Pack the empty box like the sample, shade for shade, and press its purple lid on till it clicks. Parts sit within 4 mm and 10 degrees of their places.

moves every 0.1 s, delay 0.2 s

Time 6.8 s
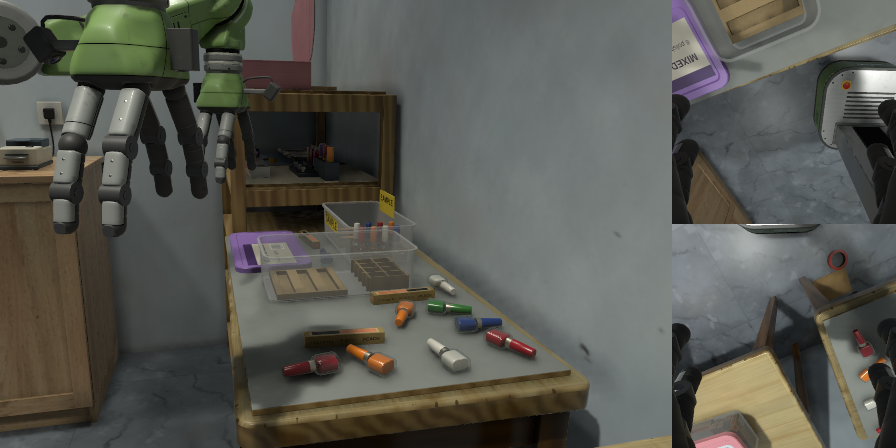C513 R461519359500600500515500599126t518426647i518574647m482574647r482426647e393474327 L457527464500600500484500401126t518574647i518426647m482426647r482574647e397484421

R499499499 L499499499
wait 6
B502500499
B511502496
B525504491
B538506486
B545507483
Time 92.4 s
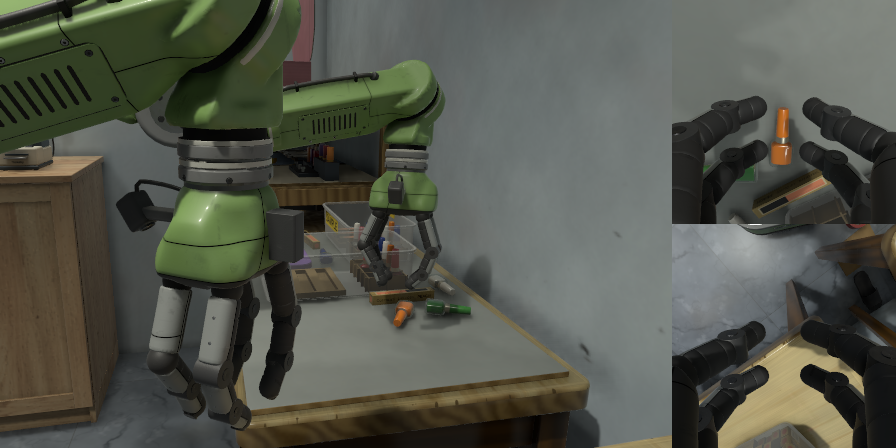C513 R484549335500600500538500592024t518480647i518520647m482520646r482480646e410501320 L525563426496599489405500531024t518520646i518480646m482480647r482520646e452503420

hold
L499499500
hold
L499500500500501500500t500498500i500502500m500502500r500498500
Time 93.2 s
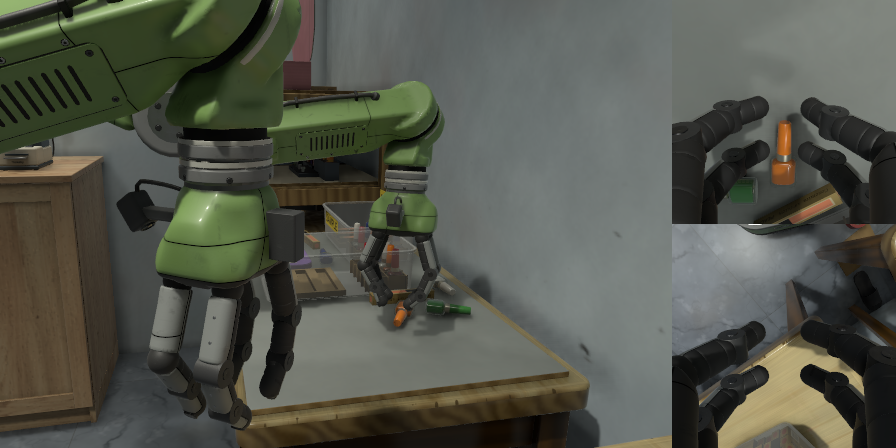C513 R484549335500600500538500592024t518480647i518520647m482520646r482480646e410501320 L525568426496599488405500531020t518518646i518482646m482483646r482518646e451505420

L499515498t500501501i500497501m500496501r500503501
L499513499
L499510499i500497501m500496501
L498506500
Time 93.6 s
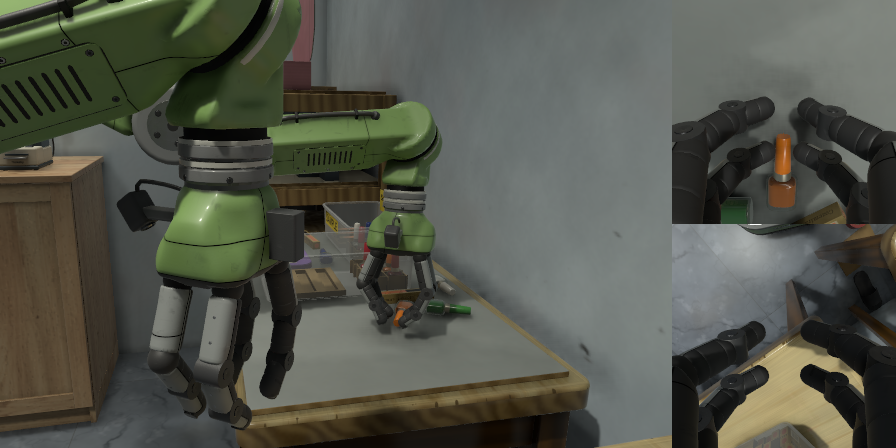C513 R484549335500600500538500592024t518480647i518520647m482520646r482480646e410501320 L524574425496599488405500531016t518517646i518485646m482485646r482516646e451507420

hold
L499500500
hold
hold
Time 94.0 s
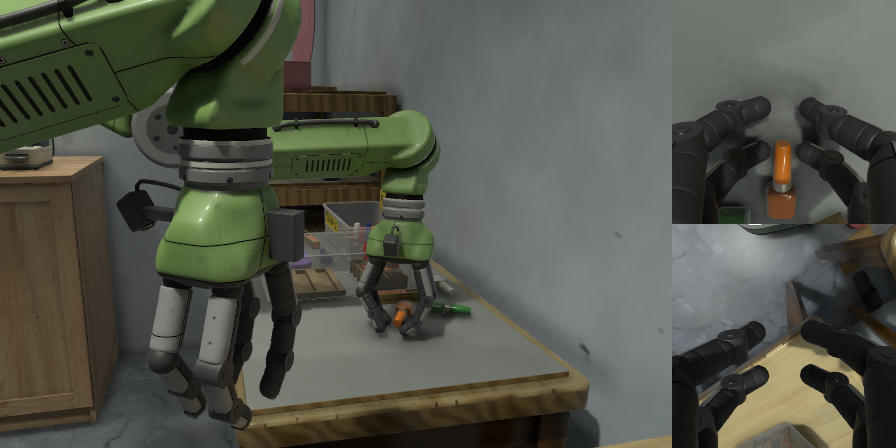C513 R484549335500600500538500592024t518480647i518520647m482520646r482480646e410501320 L524576425496599488405500531019t518518647i518483646m482483646r482518646e451508420

Lt500497500i500502500m500502500r500498500
Lt500495500i500504500m500504500r500496500
Lt500495500
L499500499t500495500i500504500m500505500r500496500
Lt500495500i500504500m500505500r500496500
Lt500495500i500504500m500505500r500496500
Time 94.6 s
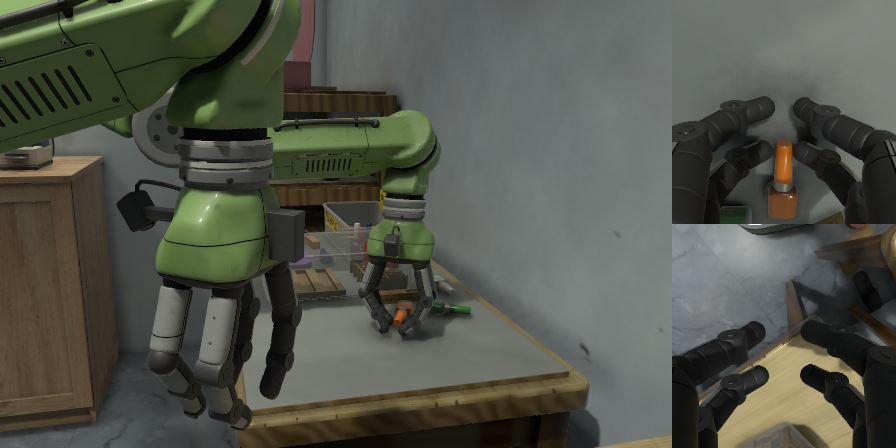C513 R484549335500600500538500592024t518480647i518520647m482520646r482480646e410501320 L524576425496599489405500531011t518513647i518486646m482484647r482515646e451508420

Lt500495500i500505500m500506500r500496500
L498500500500500500500t500495500i500505500m500501499r500501500
Li500505500r500501500
Li500505500
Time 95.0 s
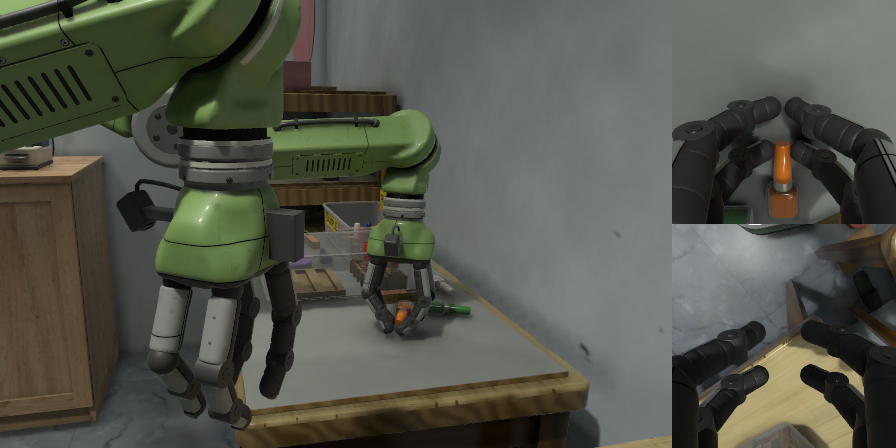C513 R484549335500600500538500592024t518480647i518520647m482520646r482480646e410501320 L524576425497599489405500532000t518506647i518491647m482486648r482513647e451508419

L499498500t500499499i500501499m500505499r500496499
L499494500501500500500
L500491500503500499500
L500489501505500498500r500497499
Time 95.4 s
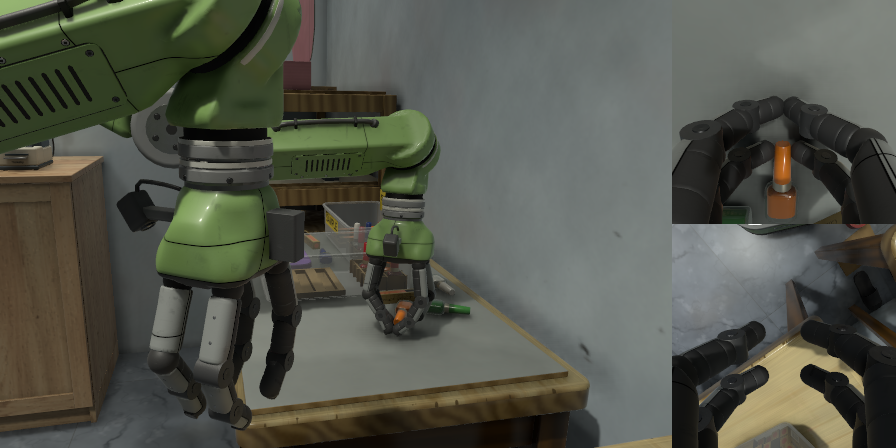C513 R484549335500600500538500592024t518480647i518520647m482520646r482480646e410501320 L524576425496599489405500531000t518506647i518492647m482486647r482513647e451508419

L500487501509500497500
L500486502513500496500
L500487502516500495500
L500489503516500495500
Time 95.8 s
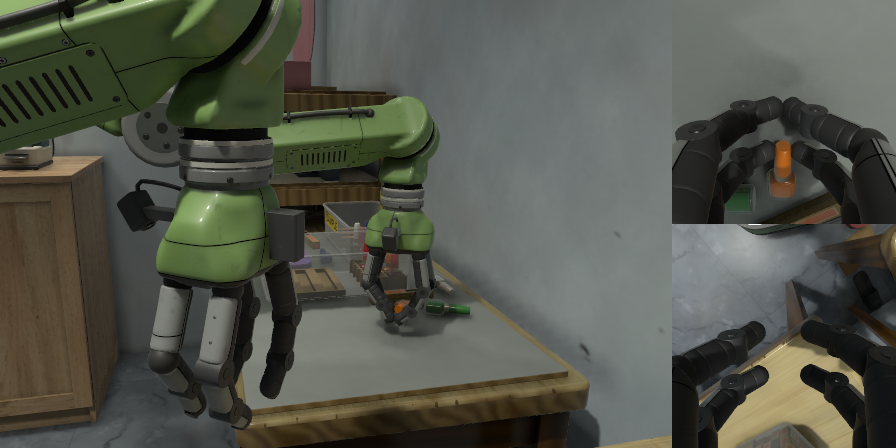C513 R484549335500600500538500592024t518480647i518520647m482520646r482480646e410501320 L525571426500600499405500531000t518506646i518492646m482487647r482513647e449508418

L500491504514500496500
L501493504511500497500
L500496502507500498500
hold
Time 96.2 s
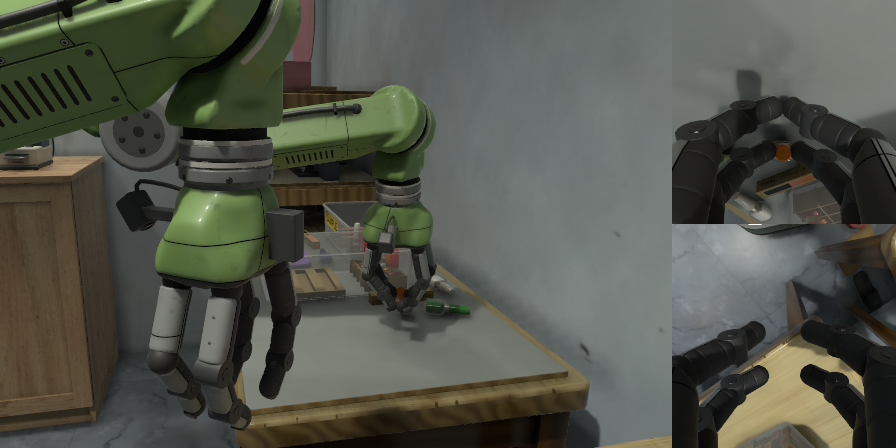C513 R484549335500600500538500592024t518480647i518520647m482520646r482480646e410501320 L525567429507598521405500532000t518506646i518492646m482487647r482513647e444509415

hold
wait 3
L499500500
hold
hold
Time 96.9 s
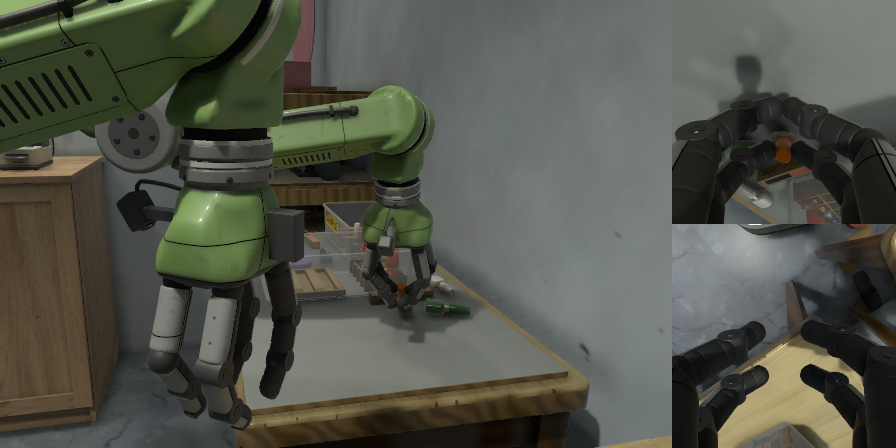C513 R484549335500600500538500592024t518480647i518520647m482520646r482480646e410501320 L525567429508597523405500532000t518506646i518492646m482487647r482513647e443509415

hold
L500499500t500496498i500506497m500508497r500492497
L500497500t500493497i500511495m500513495r500487495
Re500499500 L499488500t500491496i500513494m500515494r500485494e502500500
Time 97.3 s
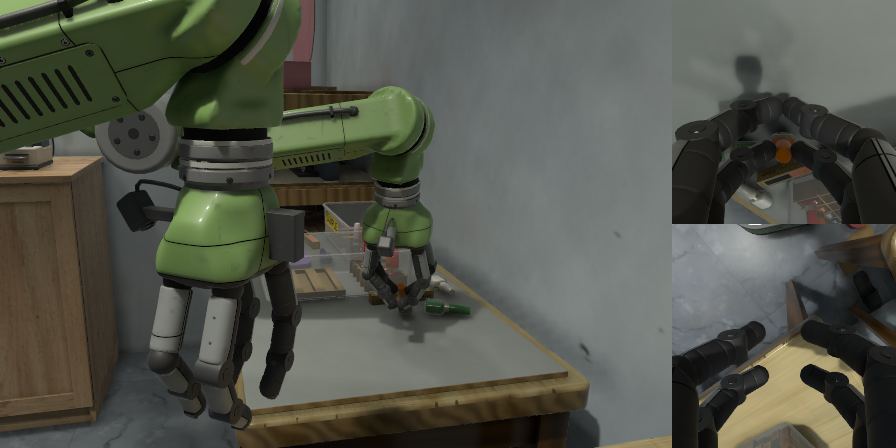C513 R484549335500600500538500592024t518480647i518520647m482520646r482480646e410501320 L525567429508597523405500532000t518505646i518492646m482488647r482512647e443509415

L499476500t500498499i500504499m500506498r500494498e502496500
Re500502500 L499461500500501500500e504489500
L498452500499504501500i500503499e505486501
L496451504496514502500e504486503
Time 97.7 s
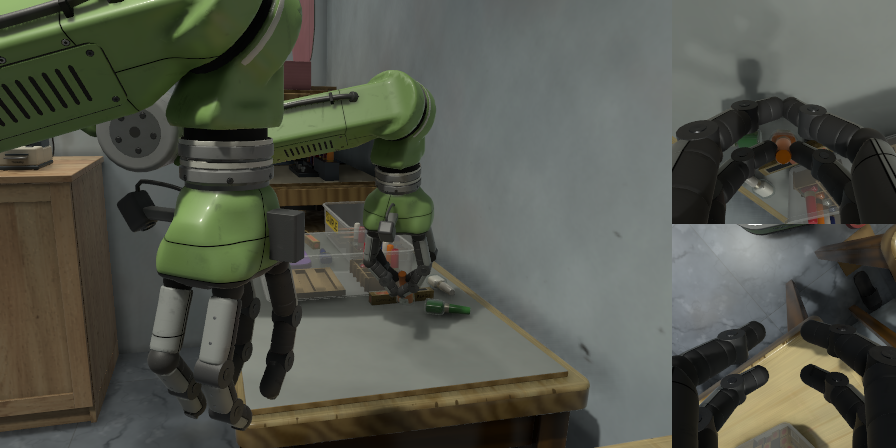C513 R484549335500600500538500592024t518480647i518520647m482520646r482480646e410500320 L526560429508597523405501532000t518505646i518493646m482488647r482512647e443509415

L493455510494526503500
L491465520493533505500t500498499
L489476528493535506500
L489487532493535507500
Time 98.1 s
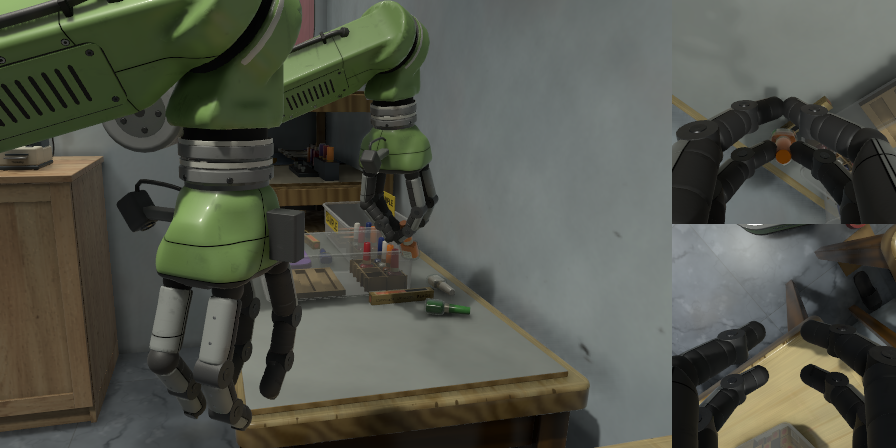C513 R484549335500600500538500592024t518480647i518520647m482520646r482480646e410500320 L524541432511598515416501555000t518505646i518492646m482488647r482512647e444503416

L490494533494535508500
L491497532496534508500
L492497531497534508500
L492498530498534509500
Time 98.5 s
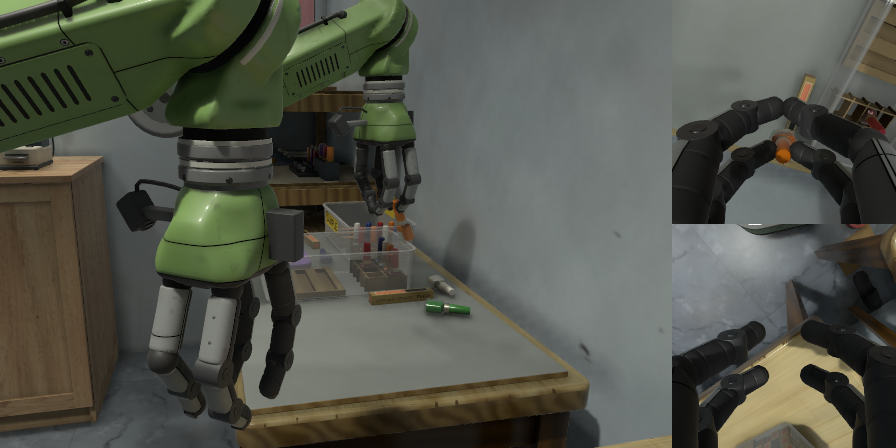C513 R484549335500600500538500592024t518480647i518520647m482520646r482480646e410500320 L520537446503600501459500591000t518506646i518492646m482488647r482512647e449498423

L493497529499535509500
L494498529500535509500
L495498528501534509500
L495498528503534509500
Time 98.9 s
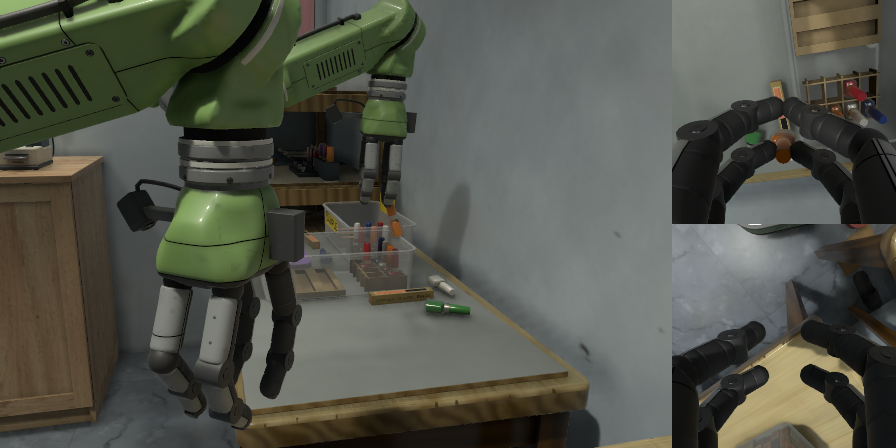C513 R484549335500600500538500592024t518480647i518520647m482520646r482480646e410500320 L518536457491600500502500600000t518506646i518492646m482488647r482512647e454495428

L495497528504534508500
L495497528504535507500
L496497528505535507500t500497499i500504499
L496498529507535507500
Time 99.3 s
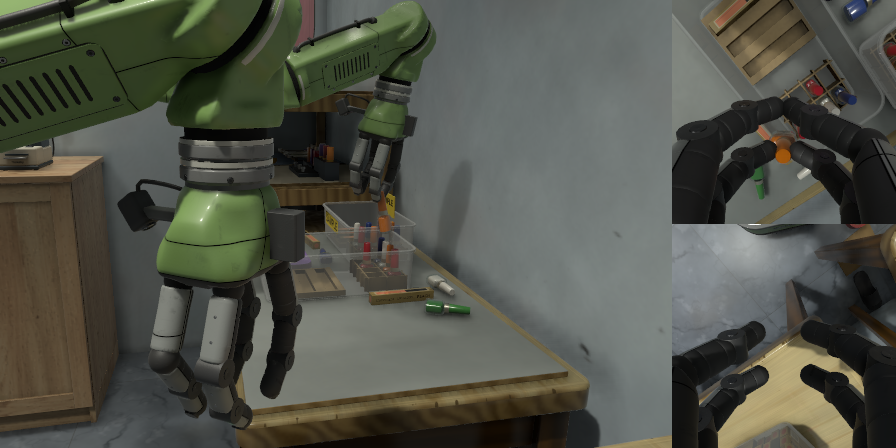C513 R484549335500600500538500592024t518480647i518520647m482520646r482480646e410500320 L517536470481598510549500587000t518506646i518492646m482488647r482512647e460493432

L495499529508534506500
L495506530508534505500i500504498
L495514529508533504500
L495525520507526503500t500498499
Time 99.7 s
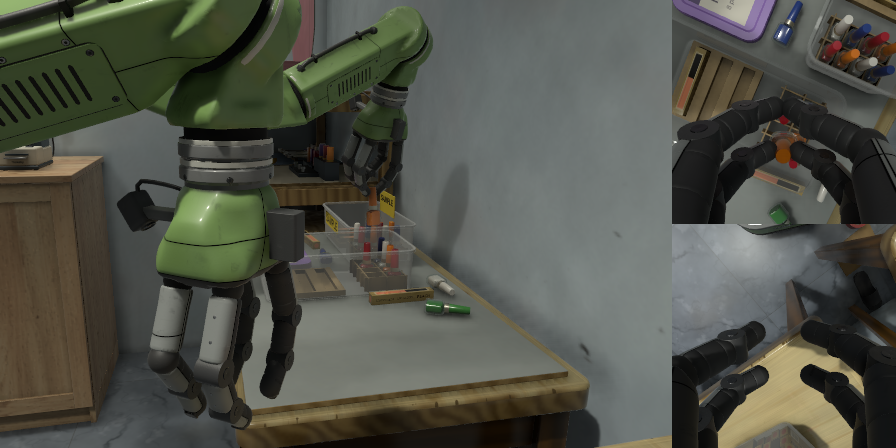C513 R484549335500600500538500592024t518480647i518520647m482520646r482480646e410500320 L516536485483594531588500548000t518505646i518493646m482488647r482512647e462506434

L497532510505517501500
L498531503i500503499
L499524500501503500500
L499513499
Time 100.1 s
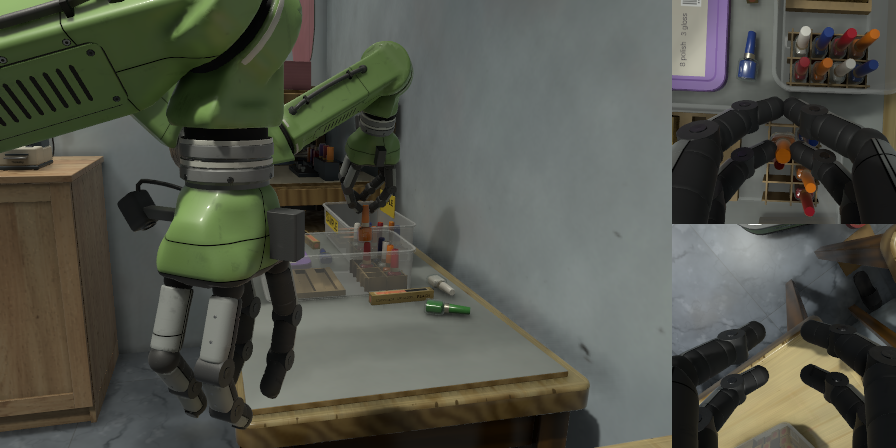C513 R484549335500600500538500592024t518480647i518520647m482520646r482480646e410500320 L515548491490591541597500523000t518506646i518493646m482488647r482512647e457517432

hold
hold
hold
hold
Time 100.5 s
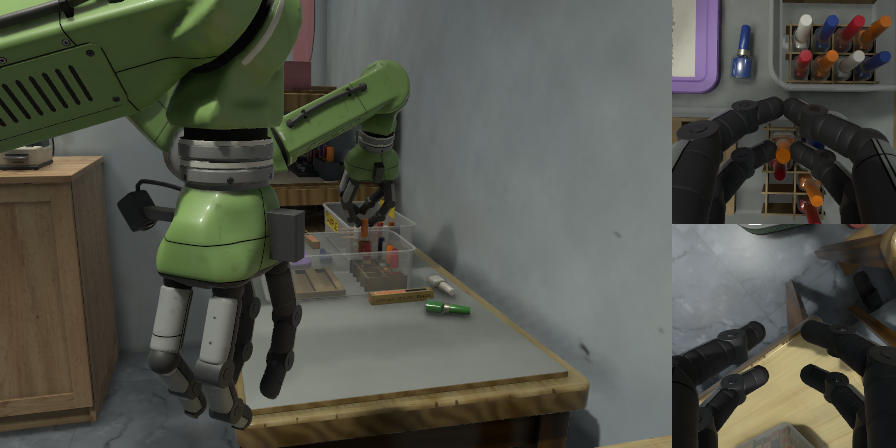C513 R484549335500600500538500592024t518480647i518520647m482520646r482480646e410500320 L515552491490591541597500522000t518506646i518493646m482488647r482512647e456517432

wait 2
L499498498
Lt500497499i500504499
hold
Li500504498
hold
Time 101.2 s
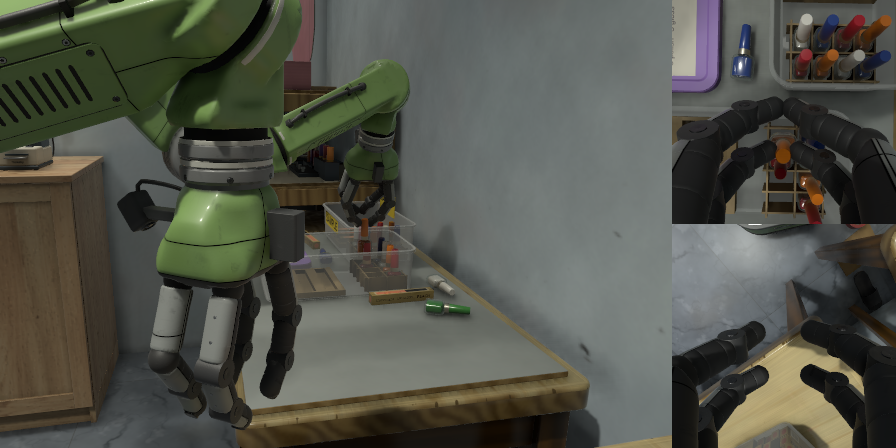C513 R484549335500600500538500592024t518480647i518520647m482520646r482480646e410500320 L515551491491591541597500522000t518506646i518492646m482488647r482512647e455518432

L499501500
L499505500499498500500
L498507500
L498507500i500503499
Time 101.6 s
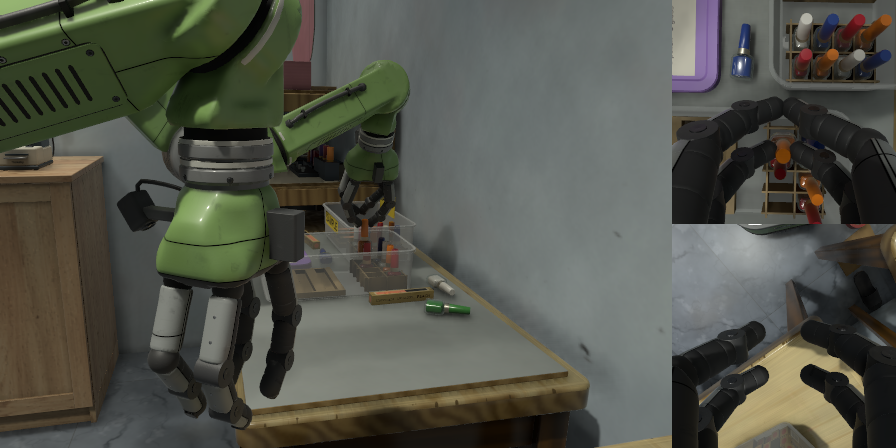C513 R484549335500600500538500592024t518480647i518520647m482520646r482480646e410500320 L515552491491591541597500523000t518505646i518493646m482488647r482512647e455518432

L498508499
L499510499t500498499
L499508499
L499504499500500499500
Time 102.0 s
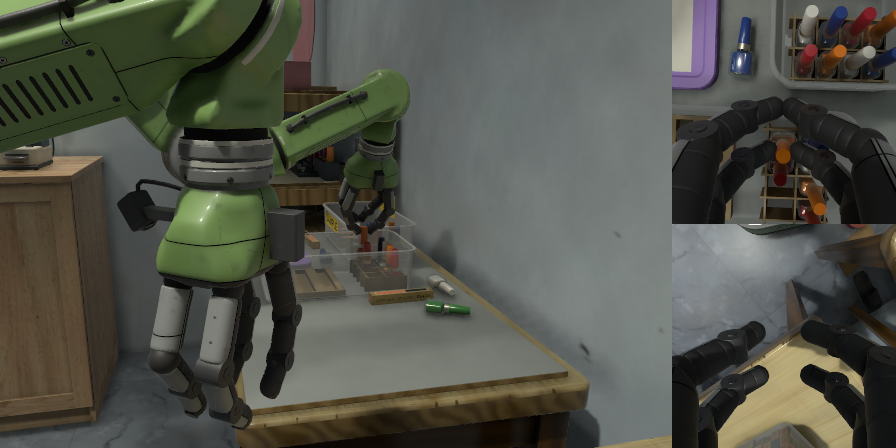C513 R484549335500600500538500592024t518480647i518520647m482520646r482480646e410500320 L515556491490591540597500524000t518505646i518492646m482488647r482512647e455518431

L499501499
L499501499
hold
hold
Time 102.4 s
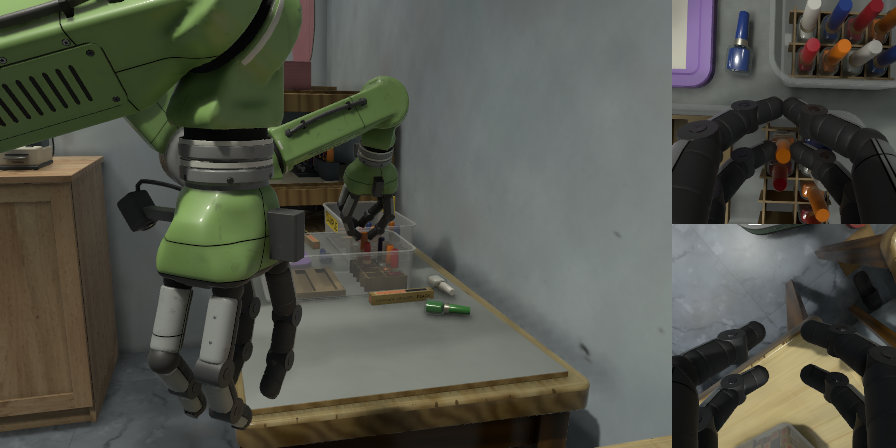C513 R484549335500600500538500592024t518480647i518520647m482520646r482480646e410500320 L515558491490591540597500524000t518505646i518492646m482488647r482512647e454518431

hold
L499500500t500499499i500502499m500505498r500495498
Lt500504500i500498500m500501499r500499499
Lt500509500i500493500m500497499r500503499
Lt500510501i500491501m500496500r500504500
L499497499t500507500m500496500r500504500
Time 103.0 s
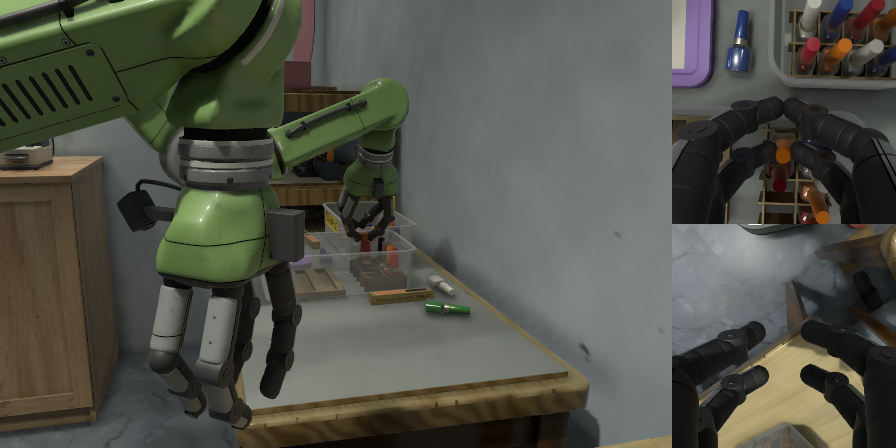C513 R484549335500600500538500592024t518480647i518520647m482520646r482480646e410500320 L515558491490591540597500524000t518506646i518492646m482488647r482512647e454519431

Li500496500
L499497499t500501500m500499500
hold
hold
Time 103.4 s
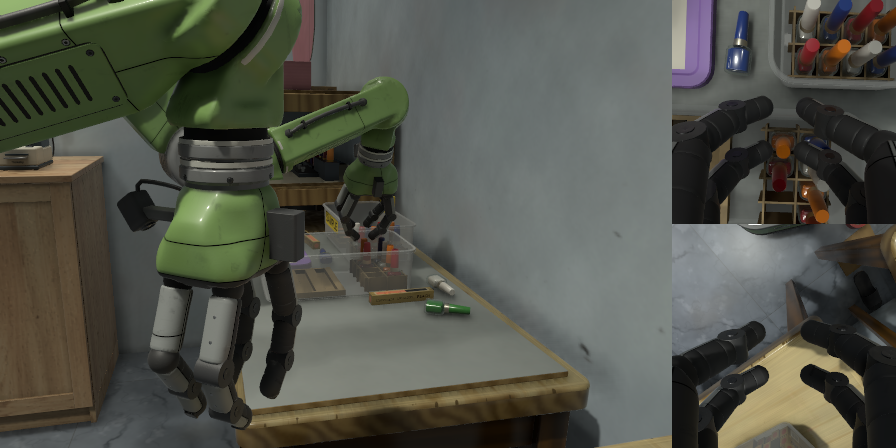C513 R484549335500600500538500592024t518480647i518520647m482520646r482480646e410500320 L515558491490591540597500524016t518516647i518484647m482484647r482516647e454518431

hold
L502490498499497500500t500506500i500494500m500495500r500505500
L507481497498493499500t500511500i500489500m500490500r500510500
L516482494496483498500i500490500m500490500
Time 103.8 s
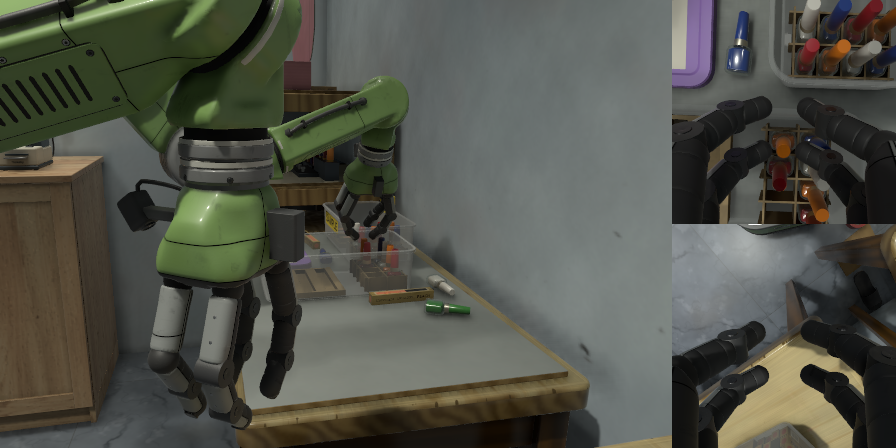C513 R484549335500600500538500592024t518480647i518520647m482520646r482480646e410500320 L515558491490591540597500524017t518516647i518483646m482483647r482517647e454518431

L522490491494473497500
L526495490493465495500
L527498489492461494500
L525499488492458492500
